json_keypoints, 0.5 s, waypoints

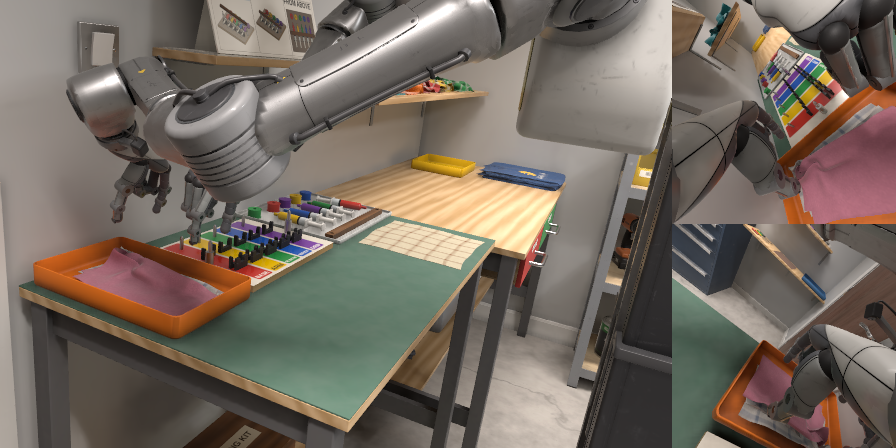R 561 176 129, 7 5 -100, 0 100 5, 47, tips 12 8 134, 16 93 135, 7 48 80, -11 43 72. L 715 180 130, 23 0 -97, 0 100 0, 46, tips 12 -8 134, 16 -94 136, 6 -47 81, -11 -43 71. Base. Camera 12 886 434, 40 -87 -29, -89 -45 11
{"right": {"points": [552.4, 170.0, 248.6, 560.7, 142.9, 127.4, 560.7, 209.3, 130.8], "thumb": [11.5, 7.7, 134.2], "index": [16.3, 93.2, 135.4], "middle": [6.9, 47.5, 80.4], "ring": [-10.7, 43.3, 71.6]}, "left": {"points": [687.7, 181.0, 247.0, 714.9, 213.6, 130.0, 714.8, 147.2, 130.3], "thumb": [11.5, -7.7, 134.1], "index": [16.4, -93.7, 135.6], "middle": [6.5, -46.9, 80.6], "ring": [-10.6, -43.4, 71.3]}, "base": [0.0, 0.0, 0.000]}

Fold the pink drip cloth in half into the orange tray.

{"right": {"points": [552.3, 169.9, 248.7, 560.6, 143.0, 127.4, 560.6, 209.1, 130.8], "thumb": [12.2, 8.2, 134.3], "index": [16.3, 92.8, 135.4], "middle": [6.9, 47.3, 79.7], "ring": [-10.6, 42.8, 71.2]}, "left": {"points": [693.5, 183.7, 236.7, 721.5, 214.2, 120.0, 721.4, 153.0, 120.0], "thumb": [11.9, -11.0, 134.2], "index": [16.4, -89.6, 135.6], "middle": [7.0, -46.9, 80.4], "ring": [-10.6, -43.4, 72.1]}}
